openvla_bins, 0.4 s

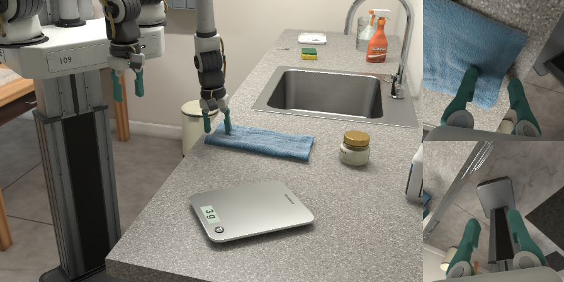R -192 -112 1050, 0 90 43, -77 27 -57, 40. L 18 -39 1269, 13 91 39, -95 -1 32, 44. Camera 538, 0 -90 -43

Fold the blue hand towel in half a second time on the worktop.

128 128 128 128 128 128 142 130 135 131 128 128 127 136
